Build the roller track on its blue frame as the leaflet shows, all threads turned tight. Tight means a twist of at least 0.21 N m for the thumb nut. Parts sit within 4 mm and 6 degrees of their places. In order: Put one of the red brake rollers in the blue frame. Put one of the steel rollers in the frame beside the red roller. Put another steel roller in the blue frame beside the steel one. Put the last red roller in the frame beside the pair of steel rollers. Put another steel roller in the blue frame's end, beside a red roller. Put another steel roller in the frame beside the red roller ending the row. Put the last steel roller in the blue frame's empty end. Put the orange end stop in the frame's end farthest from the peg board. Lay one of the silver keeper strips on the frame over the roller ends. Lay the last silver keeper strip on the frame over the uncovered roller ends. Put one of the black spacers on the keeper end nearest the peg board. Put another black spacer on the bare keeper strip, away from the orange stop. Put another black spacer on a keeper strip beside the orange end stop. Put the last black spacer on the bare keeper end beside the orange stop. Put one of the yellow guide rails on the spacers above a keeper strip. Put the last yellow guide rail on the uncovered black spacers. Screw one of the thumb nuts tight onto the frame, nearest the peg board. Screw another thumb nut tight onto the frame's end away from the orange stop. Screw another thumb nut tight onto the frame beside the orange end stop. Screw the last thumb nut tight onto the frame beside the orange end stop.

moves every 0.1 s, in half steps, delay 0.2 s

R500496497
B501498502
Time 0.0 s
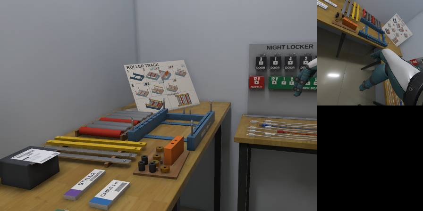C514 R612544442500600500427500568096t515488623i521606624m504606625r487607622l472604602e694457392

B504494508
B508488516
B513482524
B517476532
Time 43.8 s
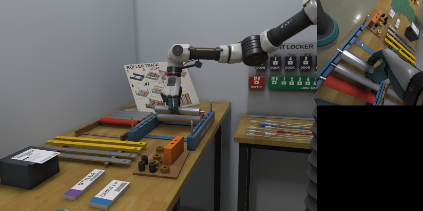C514 R515573534511596527463529412025t515528624i524568625m506568625r489543556l478542551e592514523

hold
hold
hold
hold
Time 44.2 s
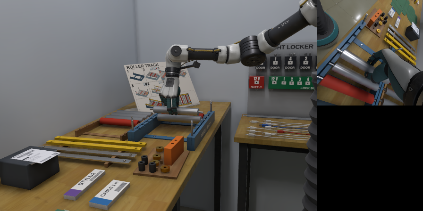C514 R515573534511596527464529412025t515528624i524568625m506568625r489543556l478542551e593514524

hold
hold
R499514496
R498532494500498497500
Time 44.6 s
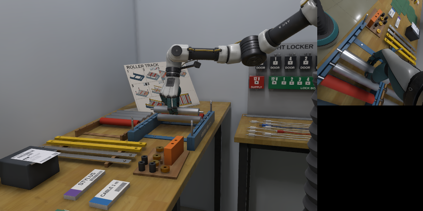C514 R515573534511596527463529412025t515528624i524568625m506568625r489543556l478542551e593514524

R499540493
R499532496
R502518499500500500500
hold
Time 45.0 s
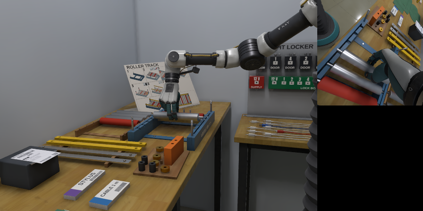C514 R514580533512596527465530411025t515528624i524568625m506568625r489543556l478542551e589517519

hold
hold
hold
R503502497
R504508499501502502500
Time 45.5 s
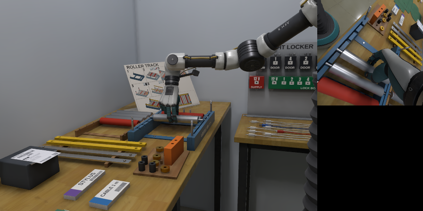C514 R514582533512596527465529411025t515528624i524568625m506568625r489543556l478542551e588518518

R504512499
R503510497
hold
R503498497
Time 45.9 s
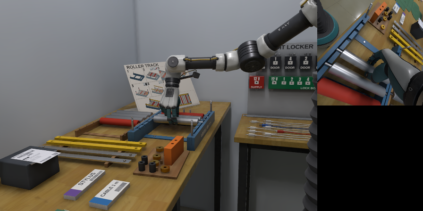C514 R514584533512596527464529412025t515528624i524568625m506568625r489543556l478542551e589519517

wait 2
R503496497
Rt502518494i499490497m499491497
Rt501500500i500499500m500499500
Rt500498500i500502500m500502500
Rt500497500i500504500m500504500
Rt500494500i500506500m500506500r500499502l500499501
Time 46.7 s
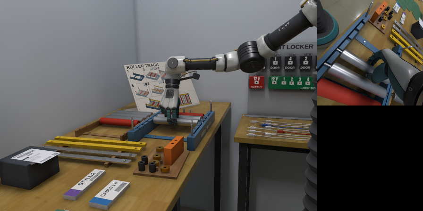C514 R514585533512596527464529412028t515526624i524569626m506569625r489543556l478542551e588519517

Rt500494500r500498506l501497503
Rt500497500i500501500m500501500r500499504l501498505
Rr501497504l501499503
R504488499i500498500m500498500r500499504l500500502
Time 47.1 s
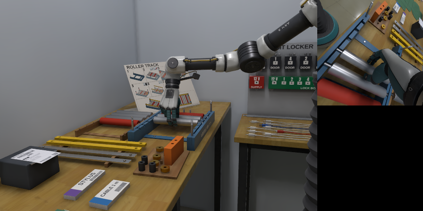C514 R514585533512596527464529412038t515522624i524574626m506574626r490542559l478540552e588519517

R504474499r500498503l500500502
R503452500r500500502
R502430499r500500502l501500502
R499432508500506500500
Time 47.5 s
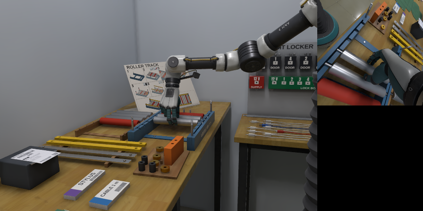C514 R514582533512596527464529412037t515521624i524573626m506573625r490540564l478539557e590518519

R493456522501516502500l501500502
R492482525500518503500l500500502
hold
R501496502500504500500
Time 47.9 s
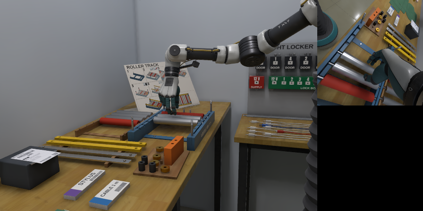C514 R514572536513596527460530413037t515521624i524573626m506573625r490540566l479539558e590514523

hold
R503496497
hold
B504495501
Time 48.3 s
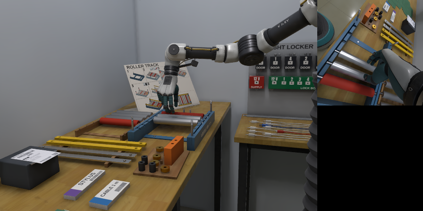C514 R513572538514596526455529416037t515521624i524573626m506573625r490540566l478539560e590513523

B512486504
B521474507
B529465509
B535458511
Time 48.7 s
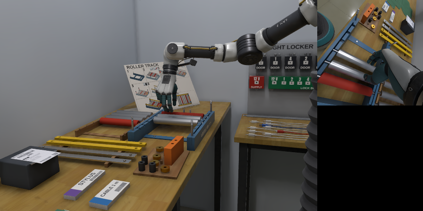C514 R509571539513596526455529415037t515521624i524573626m506573625r490540566l478539560e587513524

B539453513
B541450514
B541450513
B540452513
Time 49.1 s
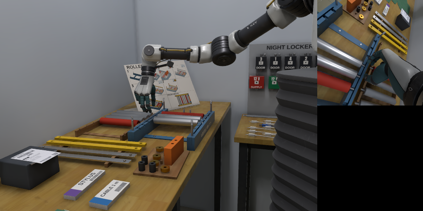C514 R484572547513596526458529414037t515521624i524573626m506573625r490540566l478539560e565513533

B536457512
B530464510
B523472507
B515482505
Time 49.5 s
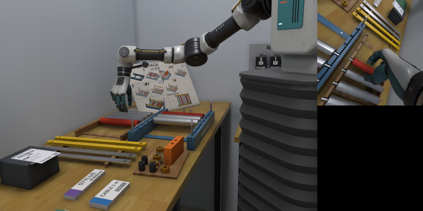C514 R458572554512596527462529412037t515521624i524573626m506573625r490540566l478539560e540513545

hold
hold
hold
hold
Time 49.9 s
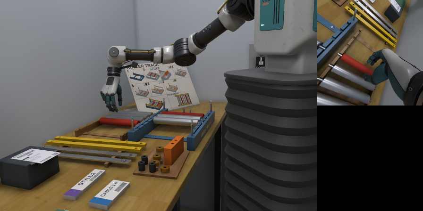C514 R450572556511596527463529412037t515521624i524573626m506573625r490540566l478539560e530513550

hold
hold
hold
hold
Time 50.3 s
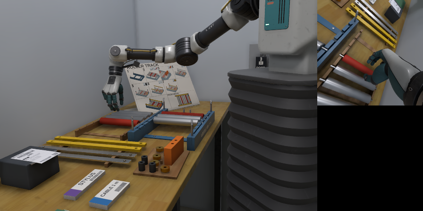C514 R451572556511596527463529412037t515521624i524573626m506573625r490540566l478539560e529513548

hold
hold
hold
R503512500
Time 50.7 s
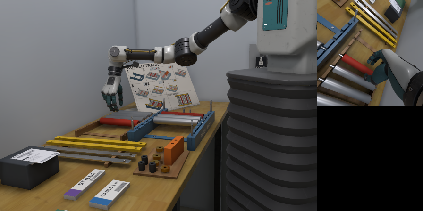C514 R450572556511596527463529412037t515521624i524573626m506573625r490540566l478539560e529513548

R501532502
R500552500
R498558501
R502556499
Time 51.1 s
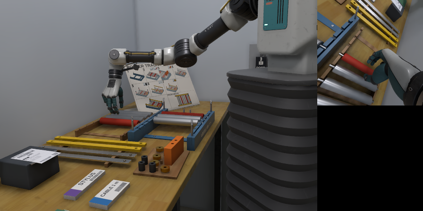C514 R450576557511596527463529412037t515521624i524573626m506573625r490540566l478539560e528514547

R503546497
R503530497
R504518499
hold
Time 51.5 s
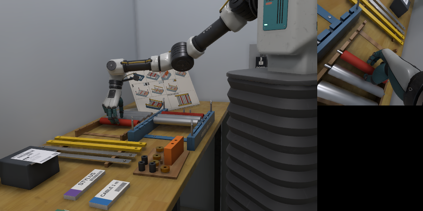C514 R450588557511596527463529412037t515520624i524573626m506573625r490540566l478539560e523518539

hold
hold
hold
Rt500505500i500494500m500494500
Rt500511500m500490500
